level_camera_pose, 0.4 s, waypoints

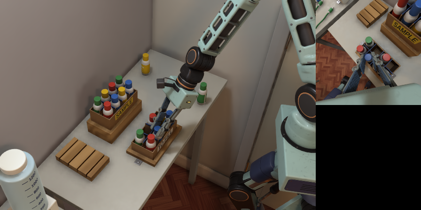R 31 1050 860, -42 88 -24, -50 0 87, 23. Camera 1153, 2 74 68, 100 -3 0
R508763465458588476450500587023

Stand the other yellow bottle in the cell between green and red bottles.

R508762465458588476450500587038
